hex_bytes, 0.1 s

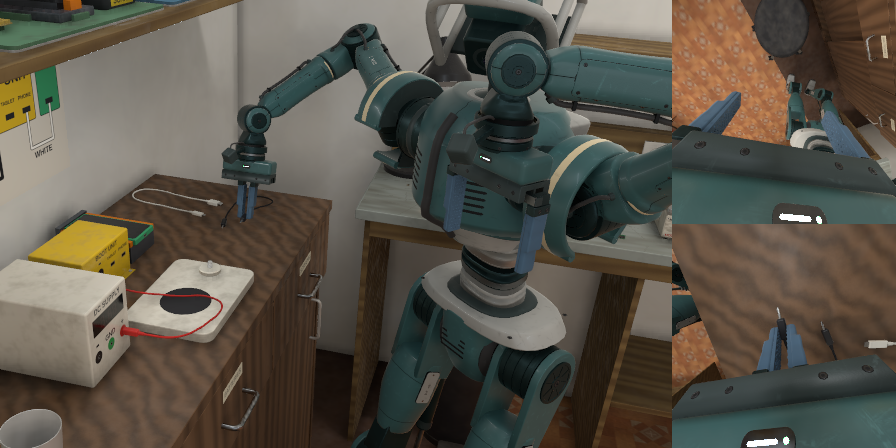R -166 660 1431, -6 97 -24, -97 0 23, 10. L 199 363 743, 0 100 0, -55 0 83, 110. Base. Camera 713, 2 43 90, 100 -6 0

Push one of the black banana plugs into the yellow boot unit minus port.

8D07F78087DD8108DCFFF800800800800800800000800800800
